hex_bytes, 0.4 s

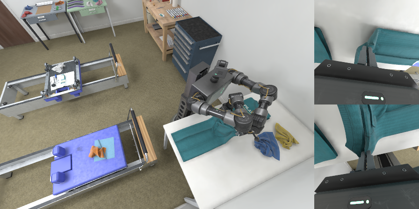R 601 1102 621, -3 99 12, -95 1 -32, 4. L 675 1103 406, -12 98 14, -94 -7 -33, 4. Base. Camera 2081, -2 84 54, 100 2 0

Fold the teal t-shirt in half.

7B274080C7E57FD740F927B068C7F07DE809743F67800800721
